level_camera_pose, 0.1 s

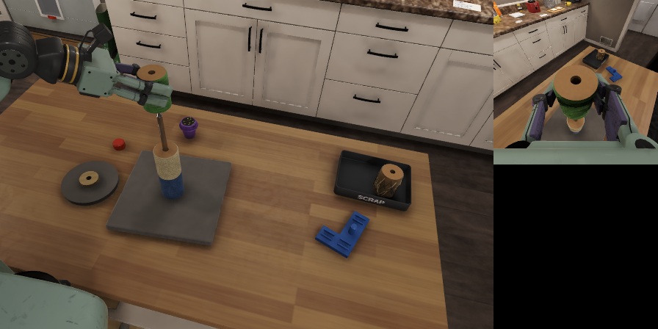R -165 444 606, 79 50 36, 41 0 -91, 57. Base. Camera 806, 3 74 67, 100 -4 0
R459611402579550536541500409057 B500500500

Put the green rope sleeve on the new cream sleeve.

R459615402579550536541500409052
